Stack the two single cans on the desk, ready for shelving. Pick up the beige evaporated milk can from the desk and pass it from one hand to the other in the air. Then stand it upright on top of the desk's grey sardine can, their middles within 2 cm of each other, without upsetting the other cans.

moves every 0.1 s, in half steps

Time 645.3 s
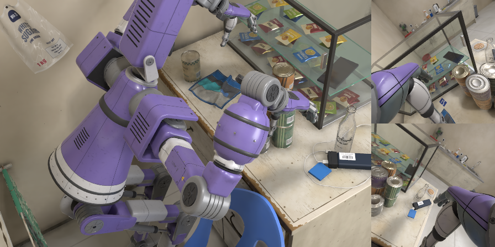C547 R544740469500600500587500550096t515488623i521606624m504606625r487607622e489742415 L519742566500600500413500450096t515512623i521394624m504394625r487393622e460717616

hold
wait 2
R500502500e499500498 L500502500e501496502
Re498498496 Le499494503
Re498496496 Le499492503
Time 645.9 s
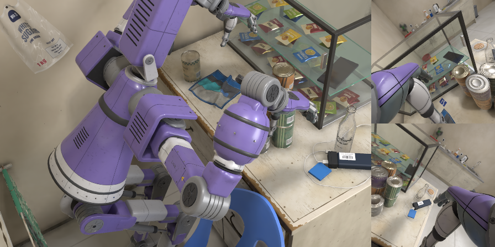C547 R544740469500600500587500550096t515488623i521606624m504606625r487607622e488742414 L519742566500600500413500450096t515512623i521394624m504394625r487393622e460716616

Re496492495 Le499490503
Re490488494 Le500488504
Re485482492 Le500486504
Re482478491 Le498484505
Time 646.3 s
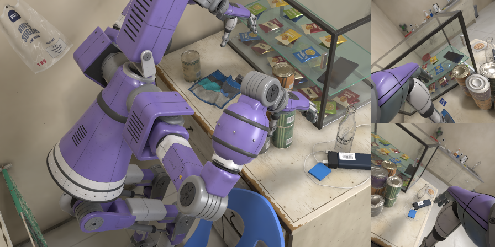C547 R544740469500600500587500550096t515488623i521606624m504606625r487607622e486739413 L519742566500600500413500450096t515512623i521394624m504394625r487393622e459714617

Re478474491 L500502500e498484505
Re476470492 Le498482505
Re476468492 Le498480505
Re475466490 Le498478505
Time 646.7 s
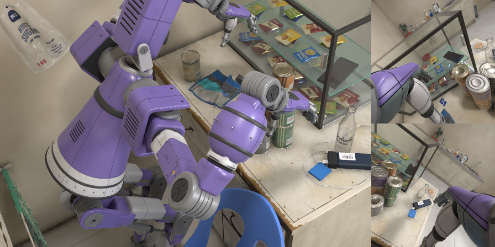C547 R544740469500600500587500550096t515488623i521606624m504606625r487607622e482733411 L519742566500600500413500450096t515512623i521394624m504394625r487393622e459710618

R500502500e476464492 Le500478504
Re478464491 Le500480504
Re479462493 Le500478504
Re480462492 L500502500e499476503
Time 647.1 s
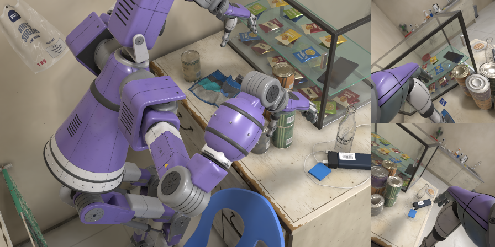C547 R544740469500600500587500550096t515488623i521606624m504606625r487607622e477725409 L519743566500600500413500450096t515512623i521394624m504394625r487393622e459705619

Re481458493 Le499474503
Re481458493 Le499476503
Re484458494 Le498476501
Re488462494 L500502500e498476501
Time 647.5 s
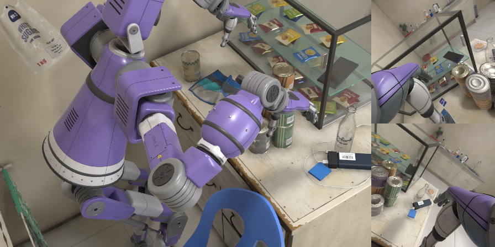C547 R544740469500600500587500550096t515488623i521606624m504606625r487607622e473717408 L519743566500600500413500450096t515512623i521394624m504394625r487393622e459699619

Re490460494 Le498474501
Re490456494 Le496472500
Re490454494 Le495470498
Re493456495 Le494470496
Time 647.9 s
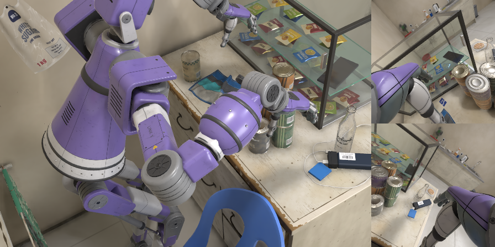C547 R544740469500600500587500550096t515488623i521606624m504606625r487607622e471708406 L519743566500600500413500450096t515512623i521394624m504394625r487393622e458693619

Re497460495 Le494472496
Re499460494 Le492470493
Re501460493 Le489468492
Re502464495 L500500500e491472491
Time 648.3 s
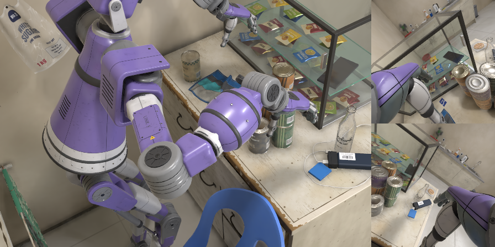C547 R544740469500600500587500550096t515488623i521606624m504606625r487607622e470699405 L519743566500600500413500450096t515512623i521394624m504394625r487393622e456687617

Re503472496 Le491476491
R500500500e503478496 Le492480493
R500496500e503480496 L500496500e491480491
Re503482496 Le491484491
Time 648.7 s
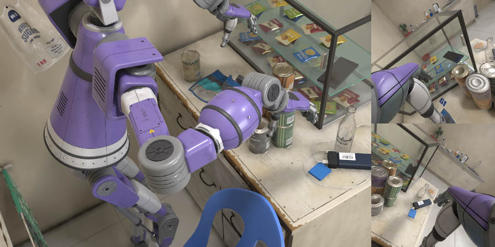C547 R544740469500600500587500550096t515488623i521606624m504606625r487607622e471694404 L519743566500600500413500450096t515512623i521394624m504394625r487393622e454682615

R500496500
Re501490497 L500498500e493490495
Le493490495
hold
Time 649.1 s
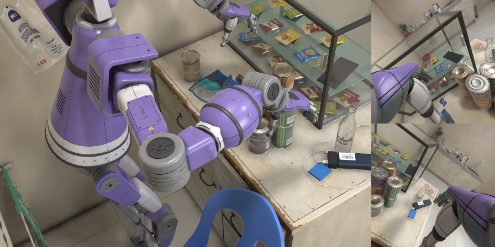C547 R544740469500600500587500550096t515488623i521606624m504606625r487607622e471691403 L519742566500600500413500451096t515512623i521394624m504394625r487393622e453679614

hold
hold
hold
hold
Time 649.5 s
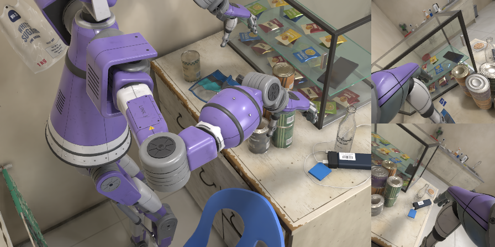C547 R544740469500600500587500550096t515488623i521606624m504606625r487607622e471691403 L519743566500600500413500450096t515512623i521394624m504394625r487393622e453680614

hold
L499500503
L490518516500494500500
L480540532500488500500
L471560545500482500500e483528524
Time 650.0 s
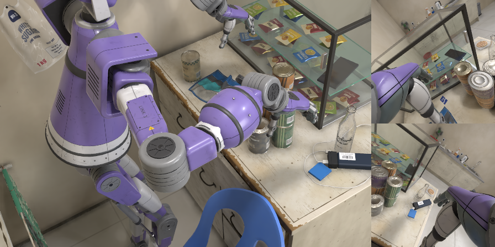C547 R544740469500600500587500550096t515488623i521606624m504606625r487607622e471691403 L517747570500600500415500447096t515512623i521394624m504394625r487393622e452682616

L463574558500478500500e477534527
L462576558500478500500e475538527
L462576558500478500500e475542526
L462578558502476499500e474546524
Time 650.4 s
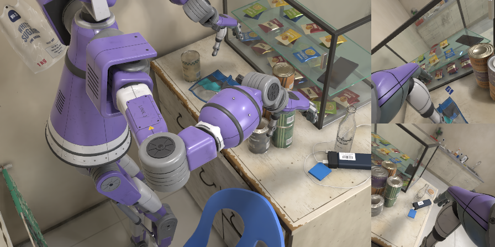C547 R544740469500600500587500550096t515488623i521606624m504606625r487607622e471691403 L509763582500600500425500434096t515512623i521394624m504394625r487393622e446690622

L462576558502476499500e473544522
L465572552500480500500e476540518
L471562545500482500500
L479544535500486500500
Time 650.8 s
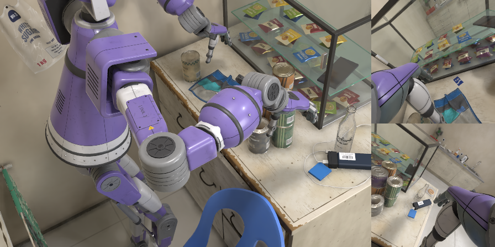C547 R544740469500600500587500550096t515488623i521606624m504606625r487607622e471691403 L502778593500600500436500423096t515512623i521394624m504394625r487393622e441699626

L484530523500490500500
L493514512
hold
hold
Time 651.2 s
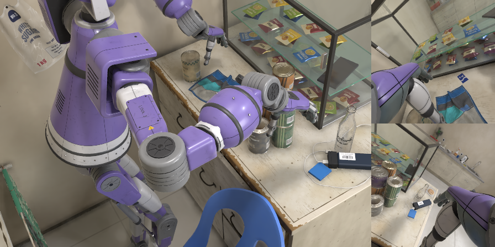C547 R544740469500600500587500550096t515488623i521606624m504606625r487607622e471691403 L500782597500600500440500420096t515512623i521394624m504394625r487393622e439702627

hold
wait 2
L501500497e487530504
Le471564509
Le463580507
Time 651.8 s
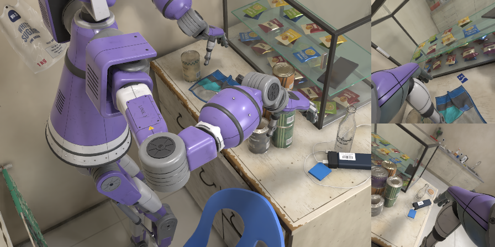C547 R544740469500600500587500550096t515488623i521606624m504606625r487607622e471691403 L500782596500600500440500420096t515512623i521394624m504394625r487393622e436708628

Le464582499
Le466578494
Le470576488
Le469576482
